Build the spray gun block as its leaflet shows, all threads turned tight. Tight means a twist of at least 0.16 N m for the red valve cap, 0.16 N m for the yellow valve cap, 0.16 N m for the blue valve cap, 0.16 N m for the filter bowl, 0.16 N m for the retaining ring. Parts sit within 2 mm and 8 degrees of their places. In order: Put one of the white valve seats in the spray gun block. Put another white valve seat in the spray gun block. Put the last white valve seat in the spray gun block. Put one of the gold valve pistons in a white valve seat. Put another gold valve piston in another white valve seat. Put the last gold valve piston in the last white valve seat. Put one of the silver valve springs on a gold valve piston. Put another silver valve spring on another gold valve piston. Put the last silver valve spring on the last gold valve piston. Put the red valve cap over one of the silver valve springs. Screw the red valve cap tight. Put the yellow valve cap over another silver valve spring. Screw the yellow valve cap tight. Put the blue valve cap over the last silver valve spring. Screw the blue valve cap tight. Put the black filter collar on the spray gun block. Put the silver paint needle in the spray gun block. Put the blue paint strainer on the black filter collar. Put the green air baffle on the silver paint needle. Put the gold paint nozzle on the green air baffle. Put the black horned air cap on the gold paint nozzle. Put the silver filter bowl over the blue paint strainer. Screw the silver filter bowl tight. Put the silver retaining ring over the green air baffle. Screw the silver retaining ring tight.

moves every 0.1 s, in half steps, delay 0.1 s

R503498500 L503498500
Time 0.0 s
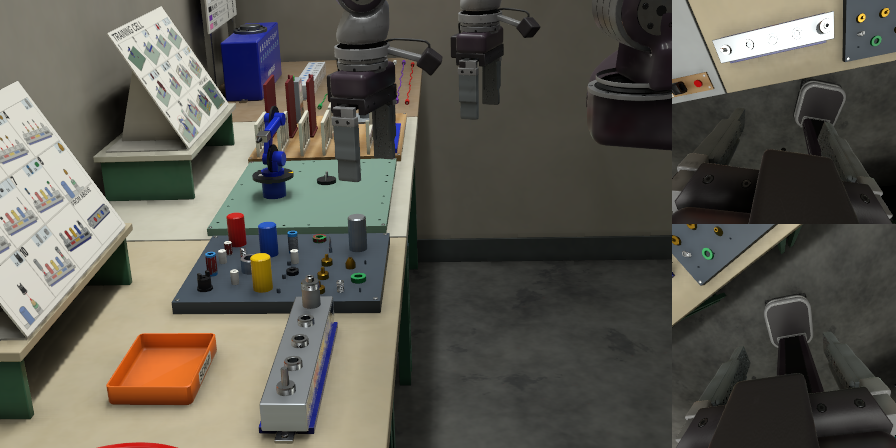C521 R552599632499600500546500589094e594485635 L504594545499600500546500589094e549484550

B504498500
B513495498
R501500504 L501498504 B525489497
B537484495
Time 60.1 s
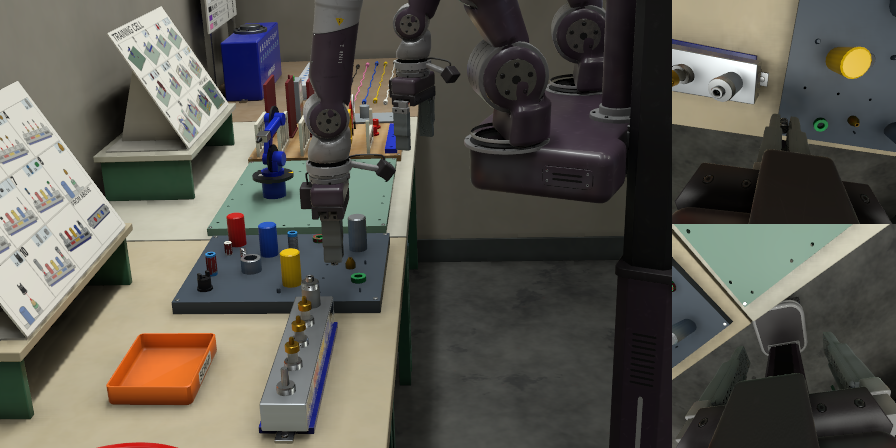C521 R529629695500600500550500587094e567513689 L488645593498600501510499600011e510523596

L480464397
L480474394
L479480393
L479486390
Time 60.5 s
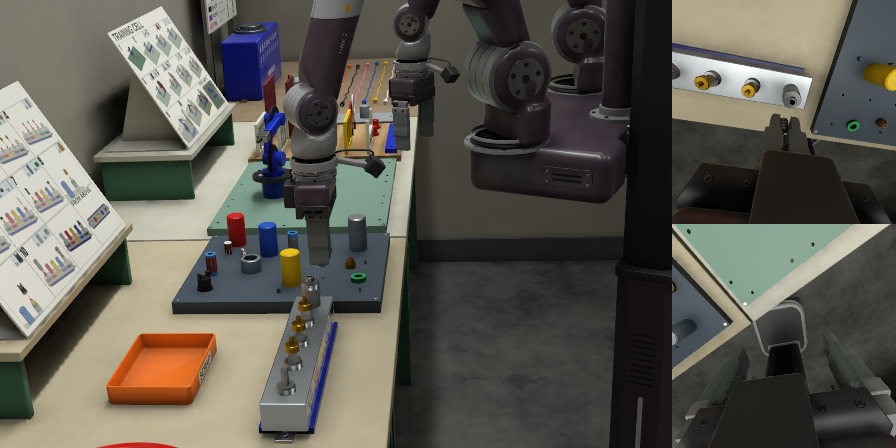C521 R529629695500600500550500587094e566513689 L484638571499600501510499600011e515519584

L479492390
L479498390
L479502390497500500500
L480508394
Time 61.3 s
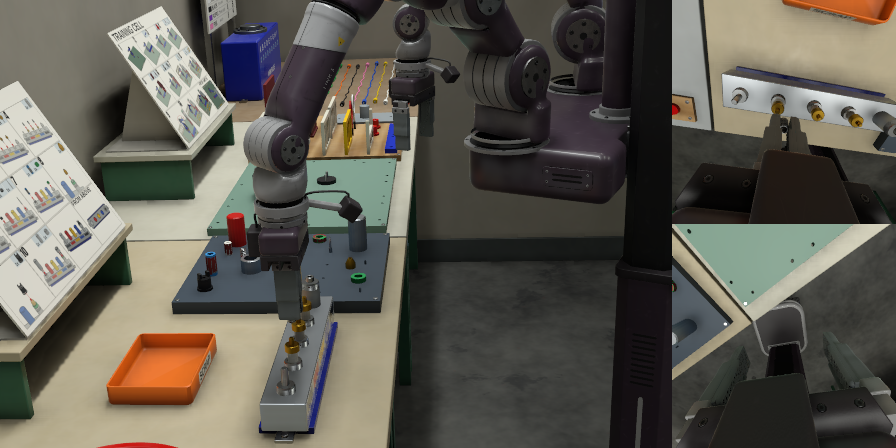C521 R529629695500600501550500587094e567513689 L475640530500600501510499600011e512531561

L502502496
hold
hold
L501506501
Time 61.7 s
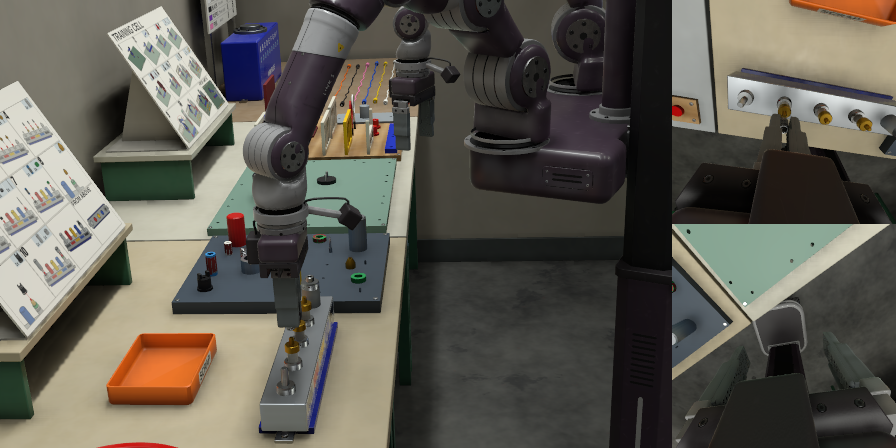C521 R529629695500600500550500587094e567513689 L475641528499600500510500600011e511533559

L500514503
L503518503
L503516503
L501514501
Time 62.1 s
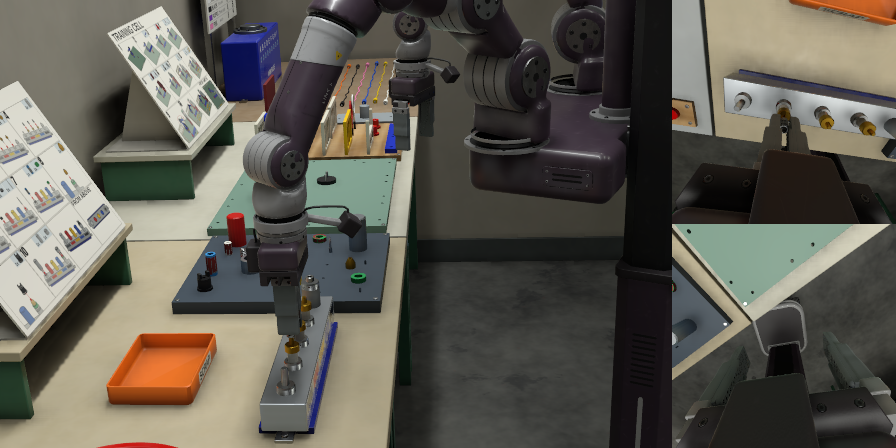C521 R529629695500600501550500587094e567513689 L475644529499600500510500600011e511535559

L503512500
L503506500
hold
hold
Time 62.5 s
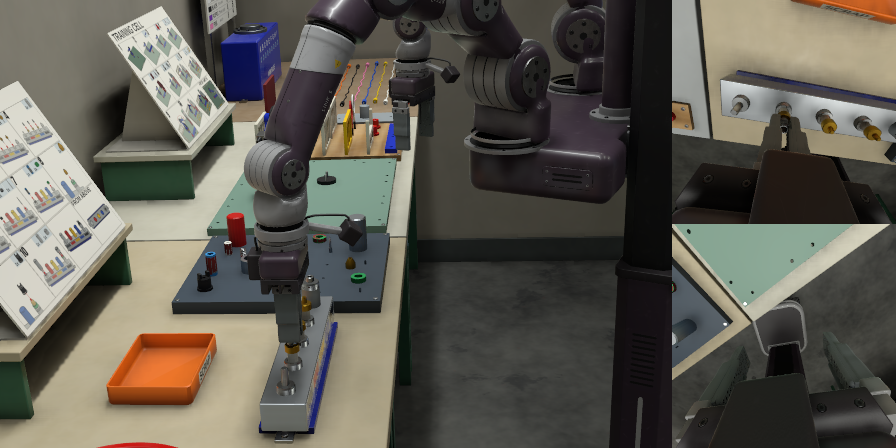C521 R529629695500600501550500587094e567513689 L475647529499600500510500600011e510536558

L500498500
L500498500500500500512
hold
hold
hold
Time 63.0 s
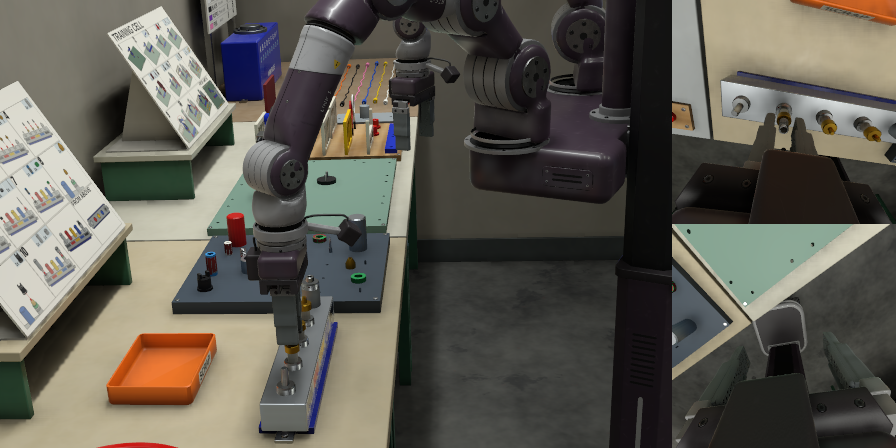C521 R529629695500600501550500587094e567513689 L475647529499600500510500600023e510537558

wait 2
L501482501
L501464504
L496456525
L490458552500500500505
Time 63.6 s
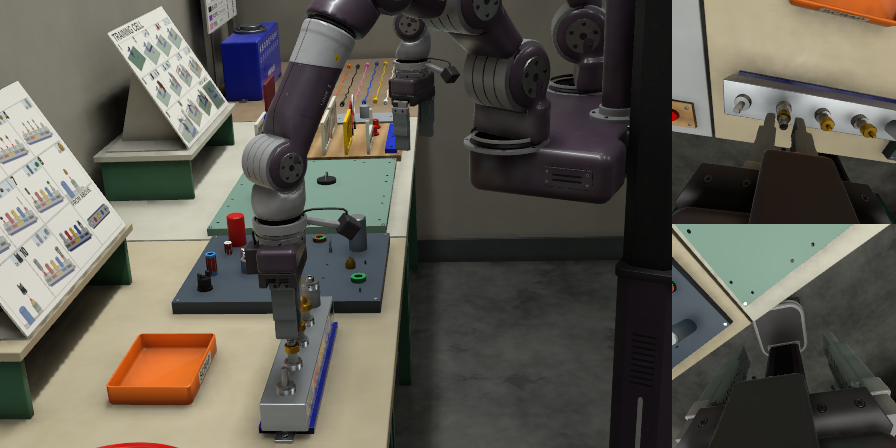C521 R529629695500600501550500587094e567513689 L474642529499600500510500600023e511532561

L483470580
L478484601
L474496609
L474502612
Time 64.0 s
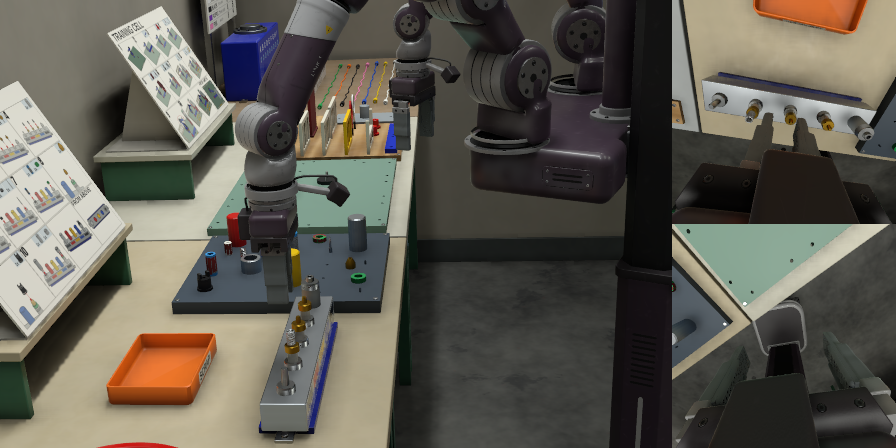C521 R529629695500600501550500587094e567513689 L470637547499600499510501600028e509527572

L474506612
L476508613
L474510612
L476512613
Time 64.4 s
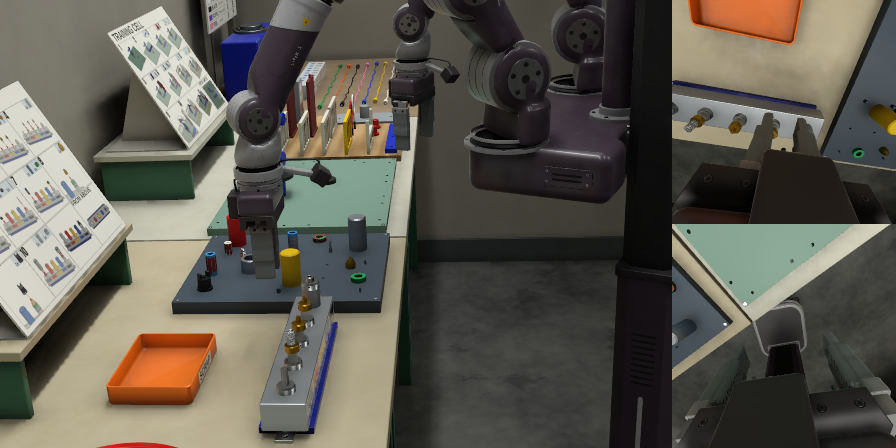C521 R529629695500600501550500587094e566513689 L465639568500600499510501600028e505526582

L476514611
L476516611
L476518611
L476518611
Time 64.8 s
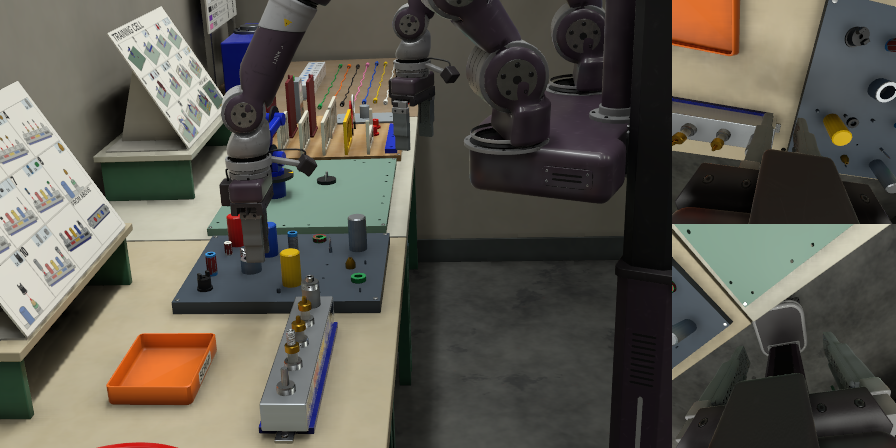C521 R529629695500600501550500587094e567513689 L458642594500600499510501600028e499530599

L476522613
L476522613
L474524609
L476526608
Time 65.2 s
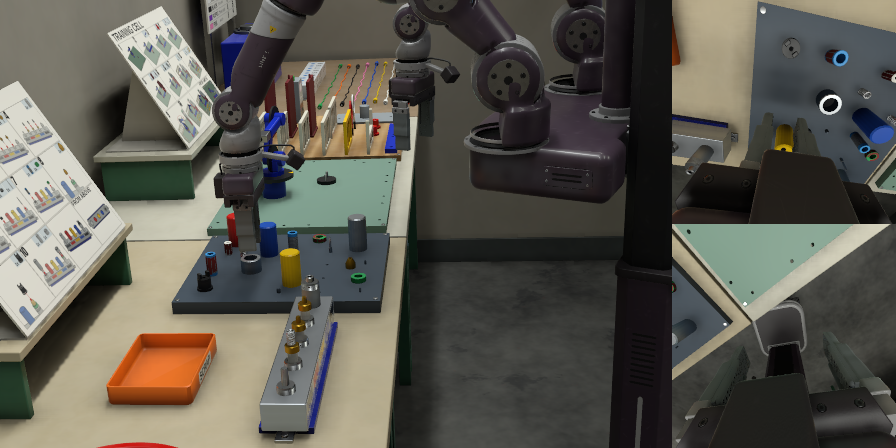C521 R529629695500600501550500587094e567513689 L452647618500600500510500600028e495537612

L476528605
L478528598
L485528573
L490522546
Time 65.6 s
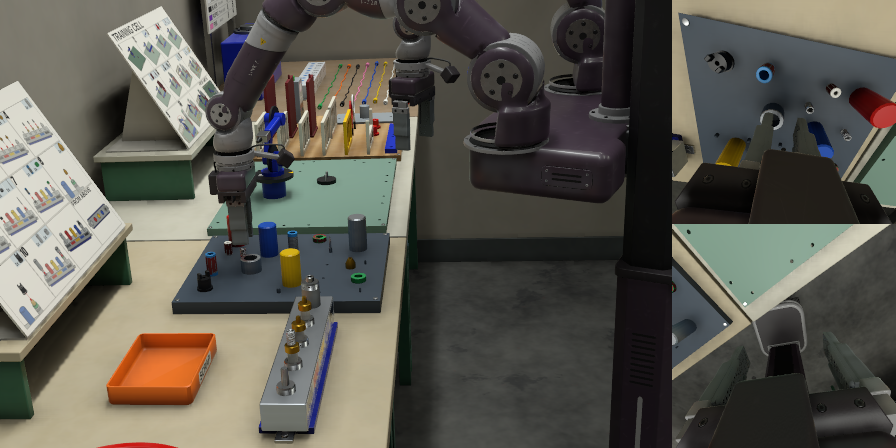C521 R529629695500600501550500587094e567513689 L448652637500600500510500600028e493544622

L496512520
hold
hold
L501498501
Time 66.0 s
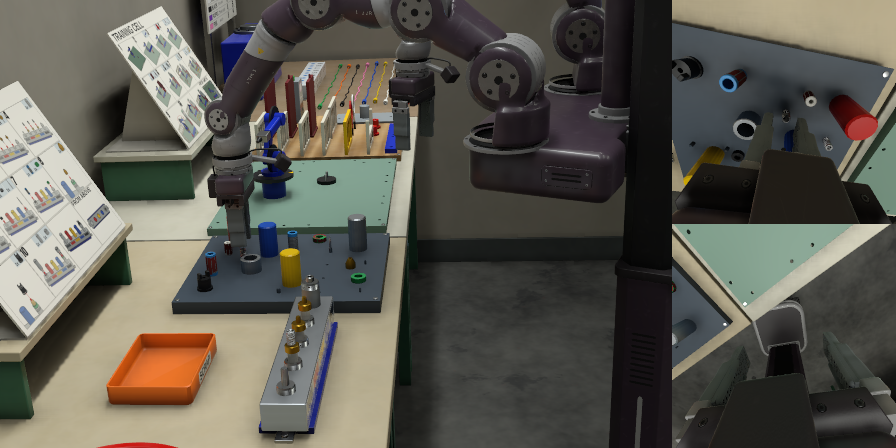C521 R529629695500600501550500587094e567513689 L446656643500600501510499600028e492549625

L501500501
L503508503
L504516504
L504520504
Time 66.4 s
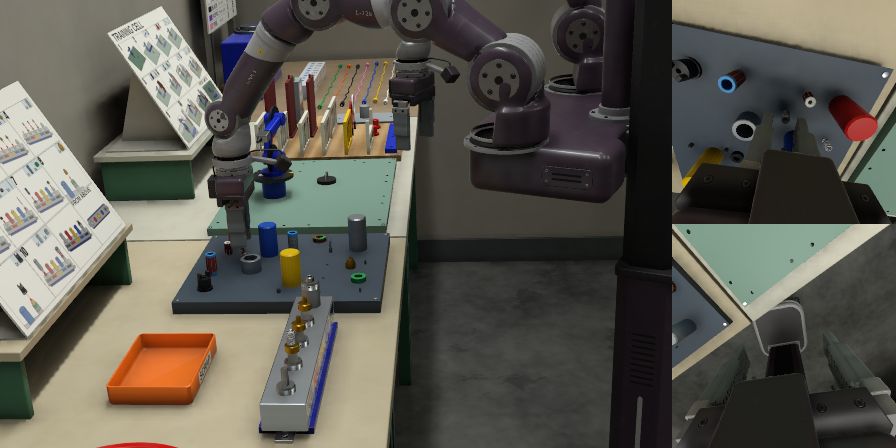C521 R529629695500600500550500587094e567513689 L446657643500600501510499600028e491550626

L503520503
L503518500
L503512500
L503506500
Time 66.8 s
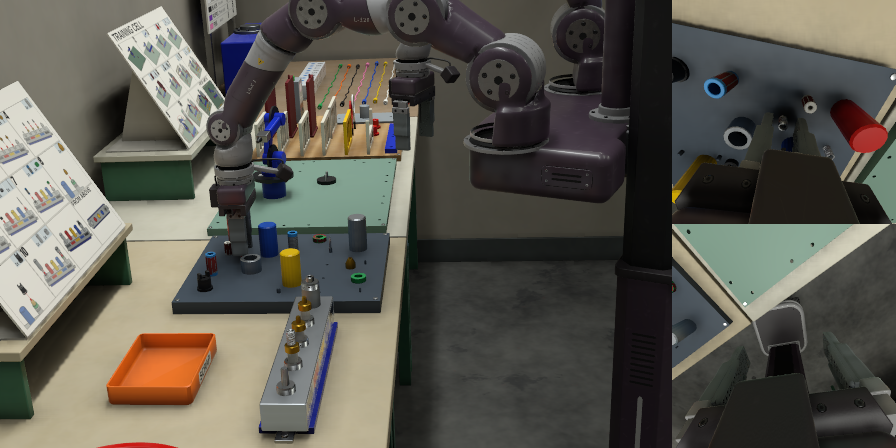C521 R529629695500600500550500587094e567513689 L446661644500600501510499600028e491553626

L503500500
hold
L503498500499500501480
hold
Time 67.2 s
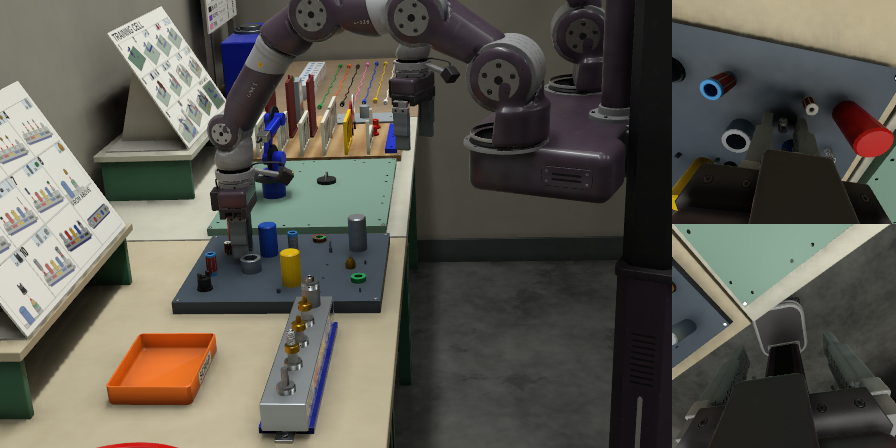C521 R529629695500600500550500587094e567513689 L447662644500600501510499600028e491553627

hold
hold
hold
L501496499501500501496
hold
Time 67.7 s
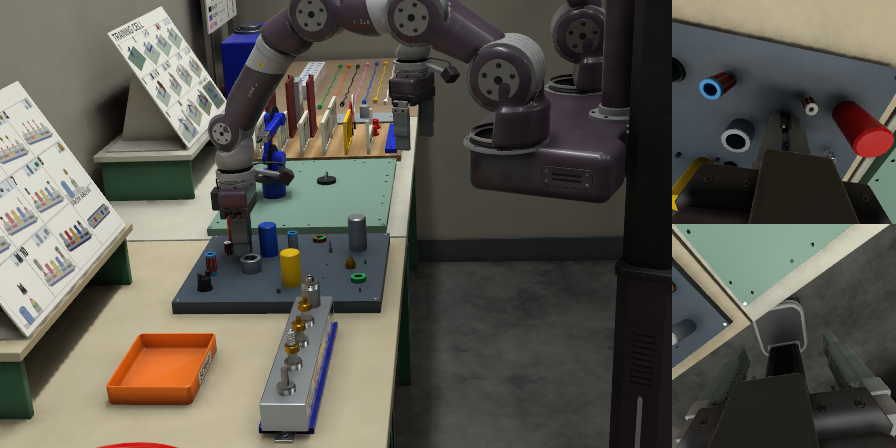C521 R529629695500600500550500587094e567513689 L447662644499600500510500600011e491553627

hold
hold
L503484500
L505468493
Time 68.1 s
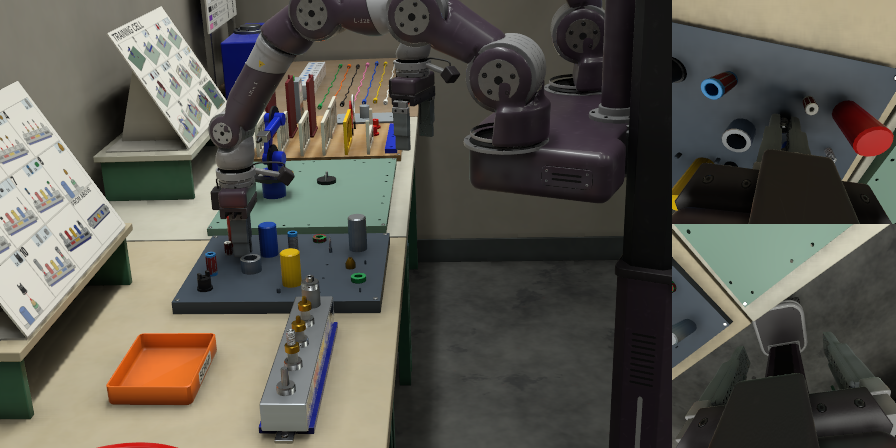C521 R529629695500600500550500587094e567513689 L447662644499600501510499600011e491553627

L512452468
L520446439
L527450416
L532460404
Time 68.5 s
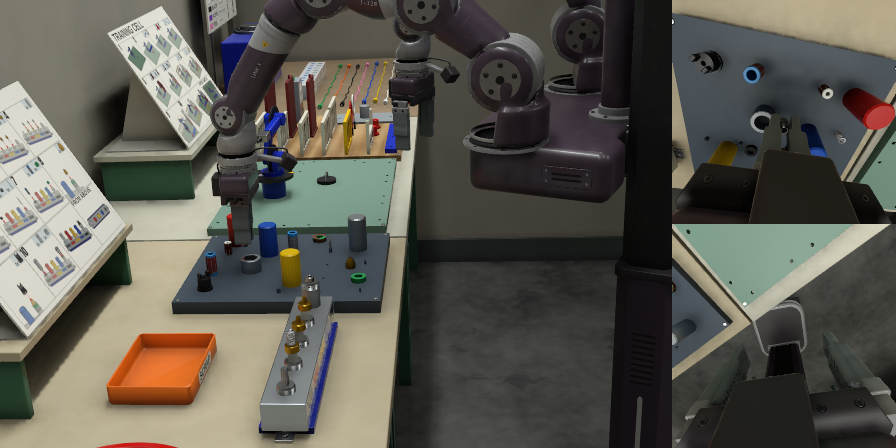C521 R529629695500600500550500587094e567513689 L449652635498600501510499600011e493544622

L531468400
L532472398
L534474397
L534476394
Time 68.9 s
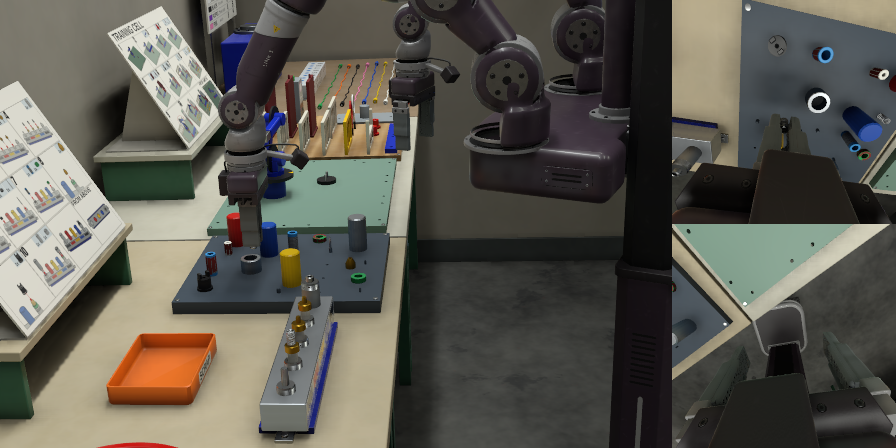C521 R529629695500600500550500587094e567513689 L456646614498600501510499600011e497534609

L532480395
L534482394
L534484394
L532484395
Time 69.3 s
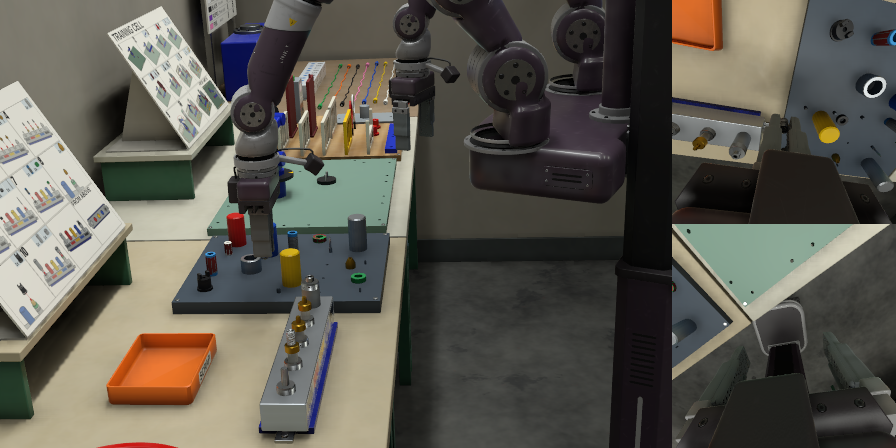C521 R529629695500600500550500587094e567513689 L462642591498600501510499600011e502528596

L534486397
L534488394
L535492396
L534492394
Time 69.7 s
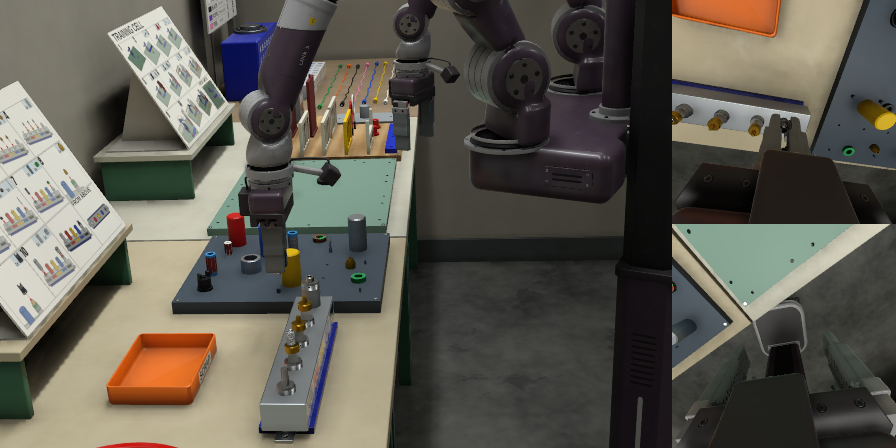C521 R529629695500600500550500587094e567513689 L469640569498600501510499600011e507526583

L534496397
L530500405
L523506430
L515510457
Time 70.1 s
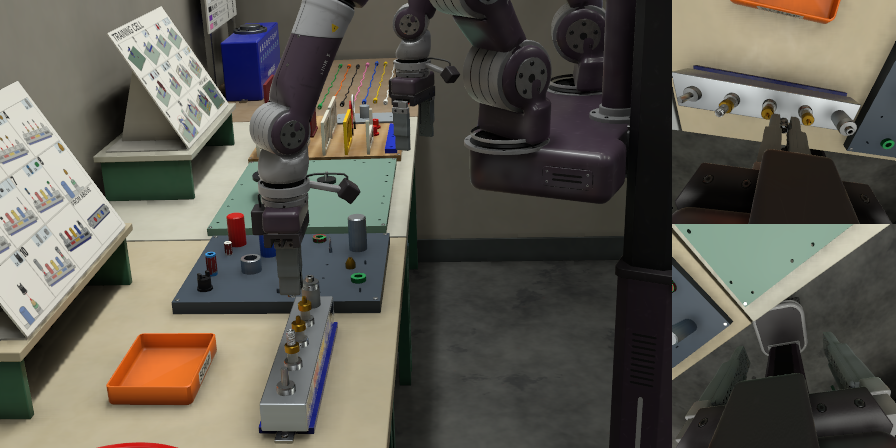C521 R529629695500600500550500587094e566513689 L475640549498600501510499600011e511526571

L508508479
hold
hold
L503496500
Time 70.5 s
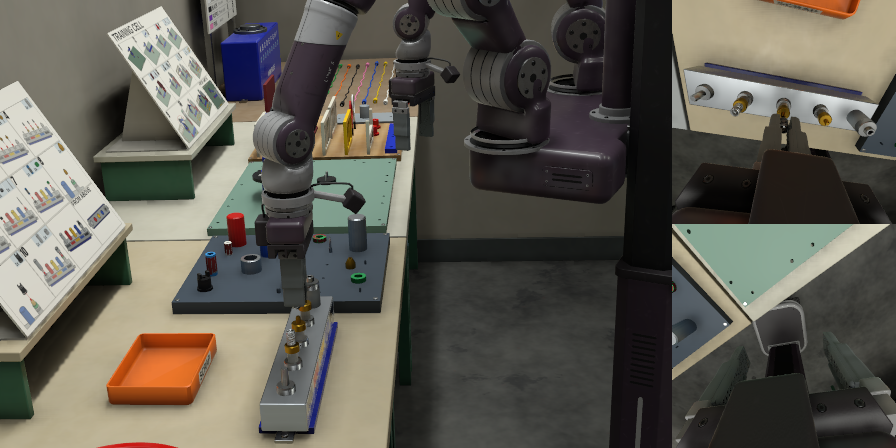C521 R529629695500600500550500587094e567513689 L476641545499600500510500600011e512528568

hold
hold
L503506500
L504516499
L506518500
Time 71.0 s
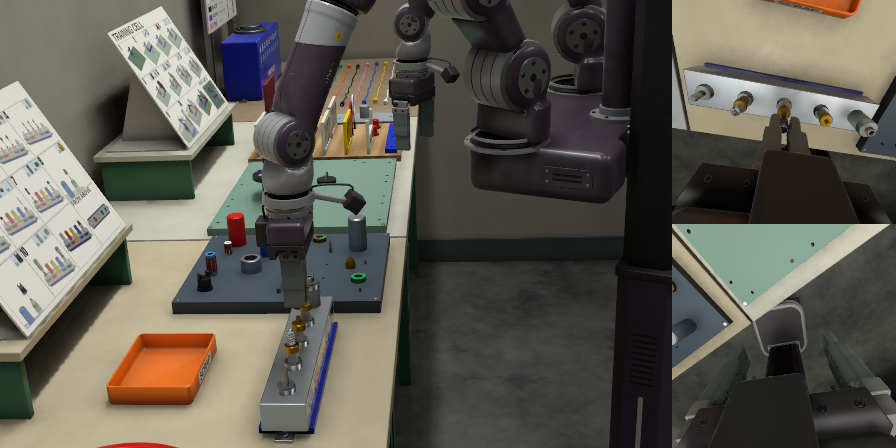C521 R529629695500600501550500587094e567513689 L476642544499600500510500600011e511528568

L504516502
L501514501
L501512501
hold
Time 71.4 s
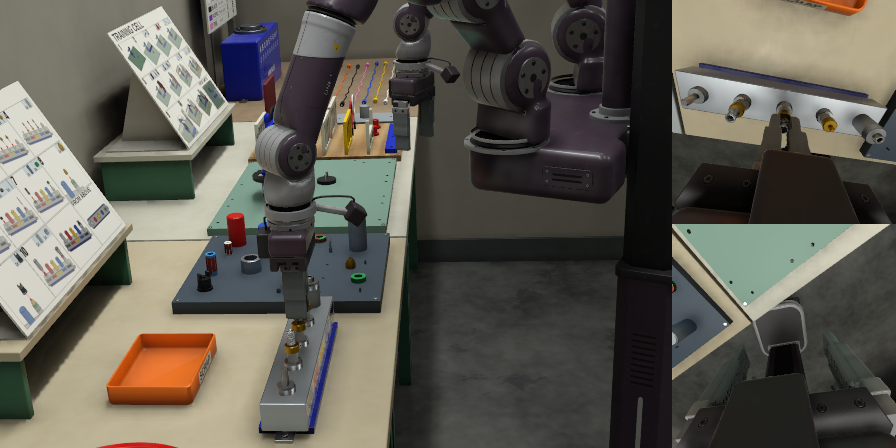C521 R529629695500600501550500587094e567513689 L477646544499600500510500600011e510531567

L503502500
hold
hold
L501498501
L499498501501500501512
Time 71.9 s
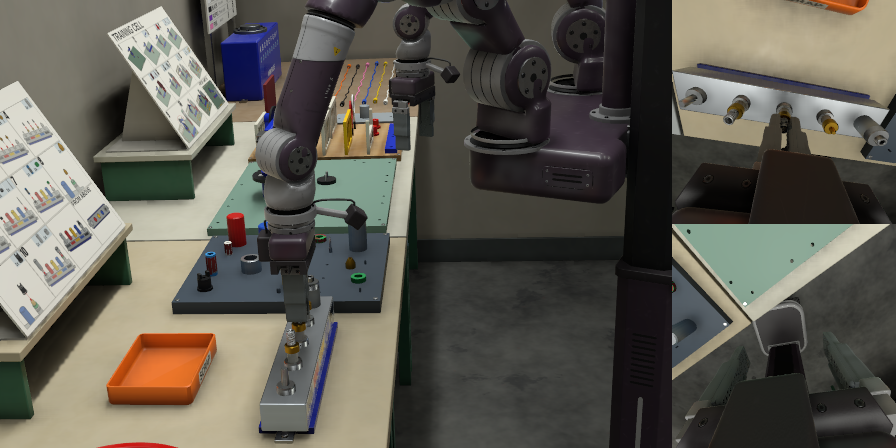C521 R529629695500600501550500587094e567513689 L477647544499600500510500600011e509532566

hold
L501498501500500500500
hold
hold
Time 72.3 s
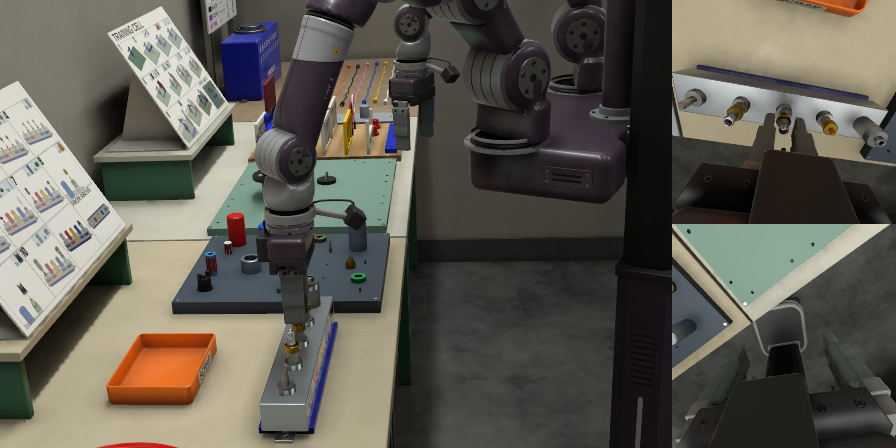C521 R529629695500600501550500587094e567513689 L476647544498600500510500600023e509532566

hold
L503482500
L503464500
L501438504500502500500
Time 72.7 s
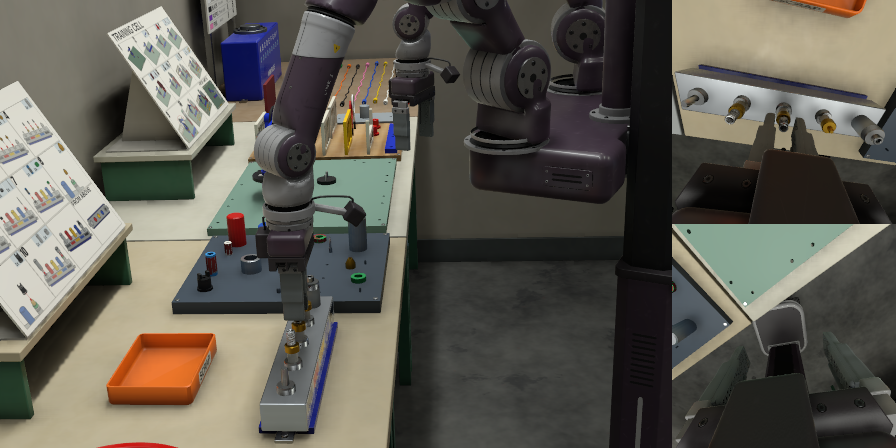C521 R529629695500600501550500587094e567513689 L476645544498600500510500600023e510531567

L501418513500504500505
L496420541500506500500
L492434572500510500500
L488456594501514499500
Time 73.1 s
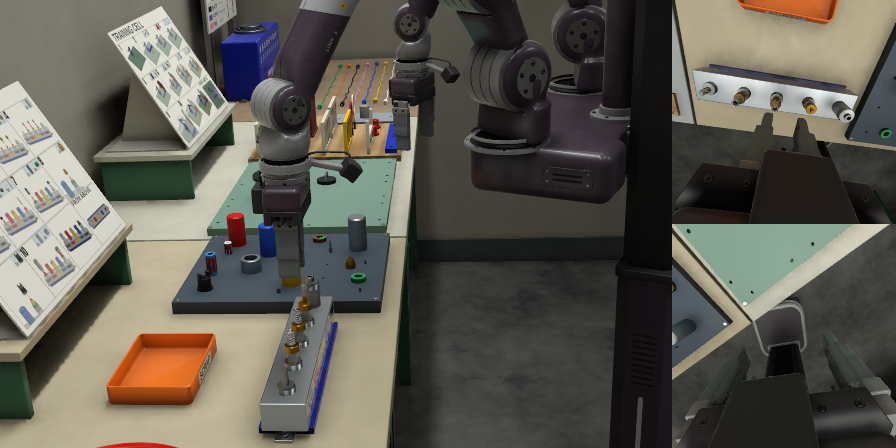C521 R529629695500600501550500587094e566513689 L475630550498600500513500599028e515521573

L485474605501516499500
L484488608501518499500
L484494608501518499500
L487500608501520499500
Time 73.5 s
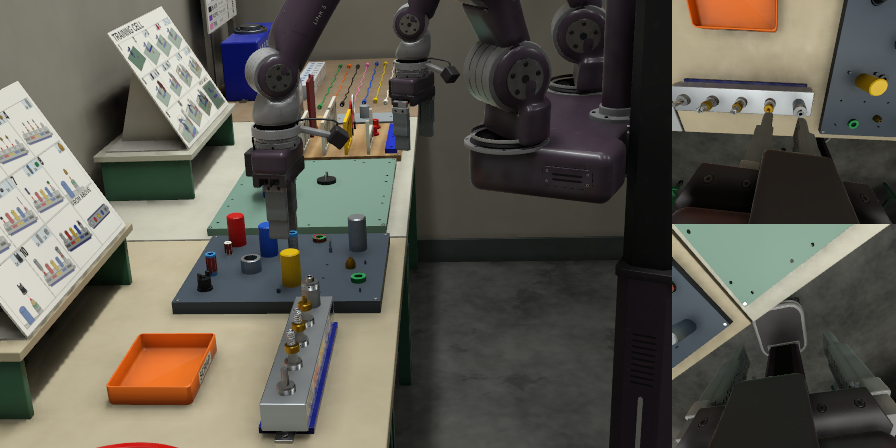C521 R529629695500600501550500587094e566513689 L472625572499600500525501597028e517516585

L487502611501520501500
L487506611501520501500
L486510610503522500500
L486514610503522500500
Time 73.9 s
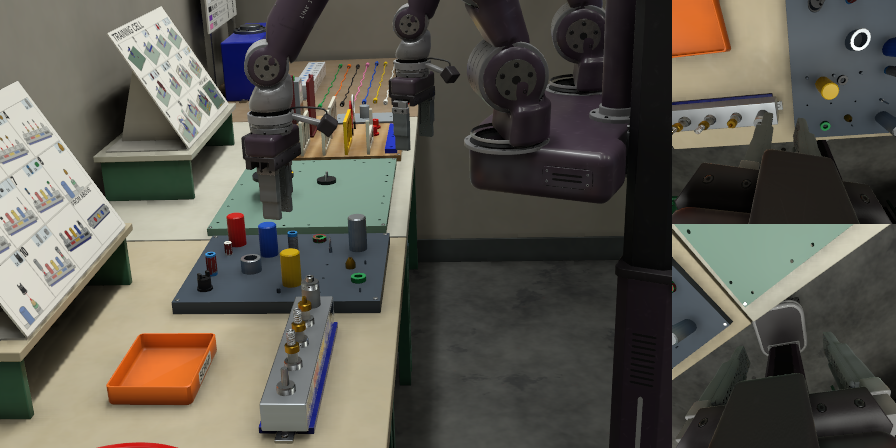C521 R529629695500600501550500587094e566513689 L468626598499600499541501591028e514516599

L486514610503522500500
L486516607503522500500
L486518607503522500500
L487520608503520500500
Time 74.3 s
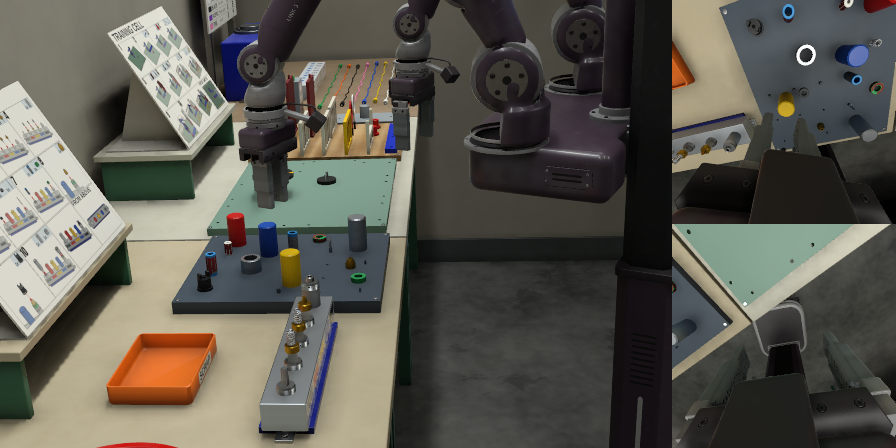C521 R529629695500600501550500587094e567513689 L464629618499600500553501585028e511519608

L487522608503520500500
L486526607501518501500
L486528607501518501500
L486530604503516500500
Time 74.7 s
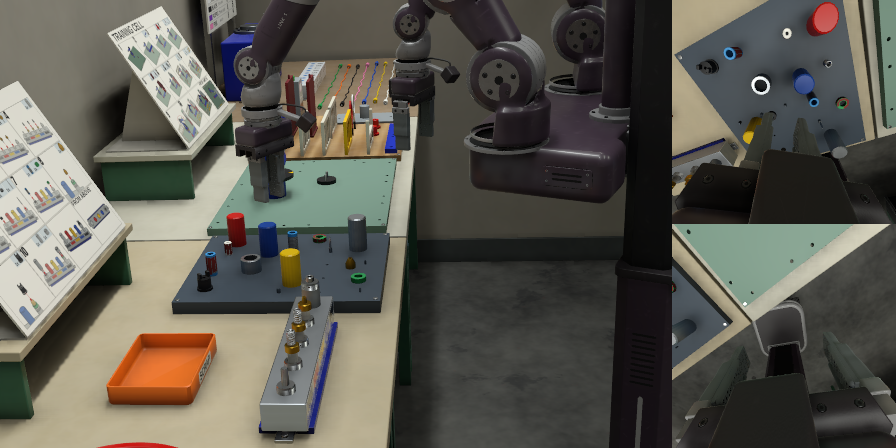C521 R529629695500600501550500587094e567513689 L461635640500600500564500577028e506526620

L488532600503514500500
L490532582501510501500
L494536559501506501500
L497552532
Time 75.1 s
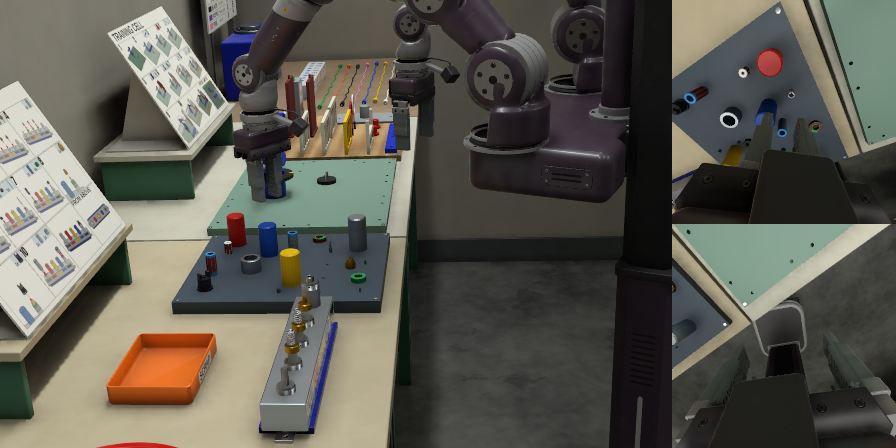C521 R529629696500600501550500587094e567513689 L458641659500600500571500571028e503536632

L501566510503502500500
L503560500
L501542499
L503522500
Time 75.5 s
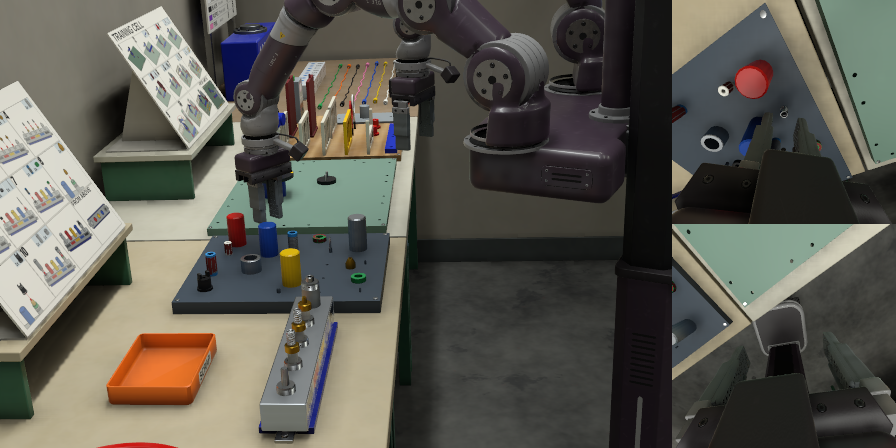C521 R529629695500600500550500587094e567513689 L458653661500600501572499570028e499545636

L503506500
hold
hold
hold
hold
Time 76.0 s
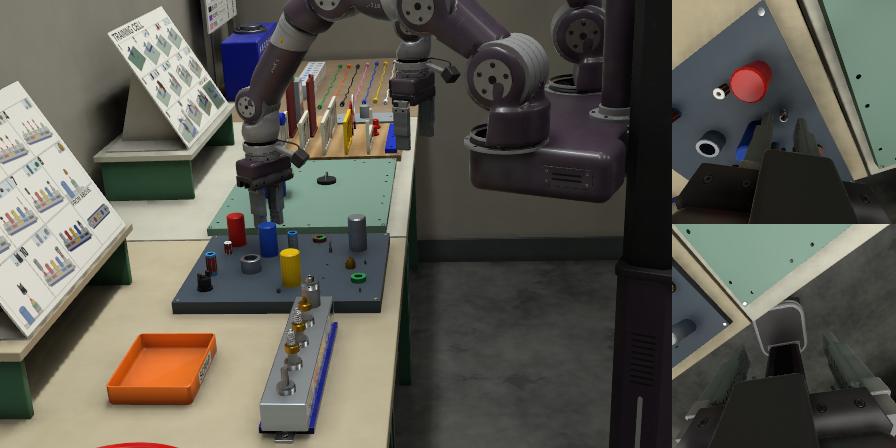C521 R529629695500600500550500587094e567513689 L458655662500600501572499570028e498547637

L501508499
L504518499
L504524499
L501522499
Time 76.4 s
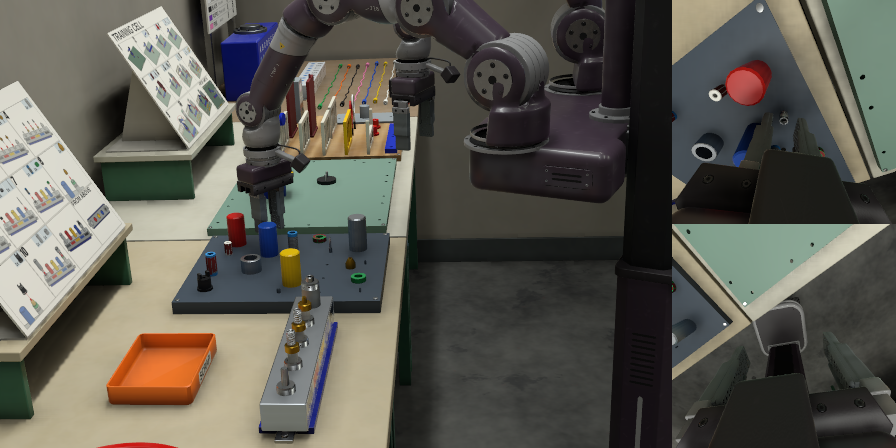C521 R529629695500600500550500587094e567513689 L458658661500600501572499570028e498549637

L501518499
L503512500
L503506500
hold
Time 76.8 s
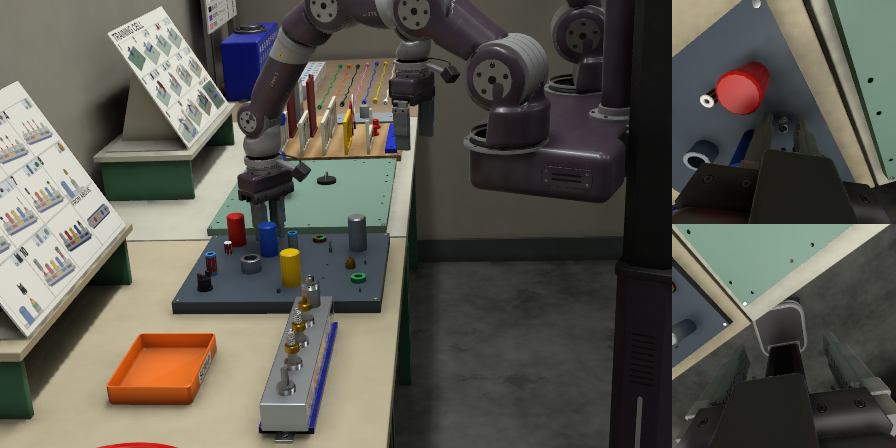C521 R529629695500600500550500587094e567513689 L458662661500600501572499570028e497552637

hold
L501498499500500500480
hold
hold
